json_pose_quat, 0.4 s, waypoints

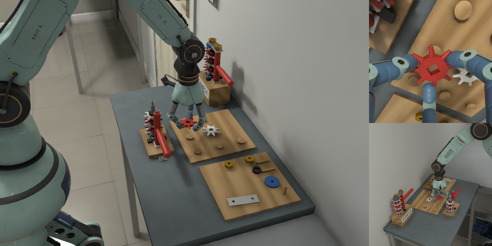R 444 23 73, 1 0 -100, 100 6 1, 40, tips 0 -26 146, 27 14 147, -25 13 146. Base. Camera 172 -846 771, 23 76 -61, 96 -29 0
{"arm": {"position": [0.444, 0.023, 0.073], "rotation": [0.002, 0.684, 0.729, 0.004], "gripper": 0.040, "thumb": [0.000, -0.026, 0.146], "index": [0.027, 0.014, 0.147], "middle": [-0.025, 0.013, 0.146]}, "base": [0.000, 0.000, 0.000]}

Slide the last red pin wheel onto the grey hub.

{"arm": {"position": [0.372, 0.053, 0.174], "rotation": [0.002, 0.515, 0.857, 0.010], "gripper": 0.026, "thumb": [0.000, -0.025, 0.146], "index": [0.022, 0.012, 0.146], "middle": [-0.021, 0.012, 0.145]}}
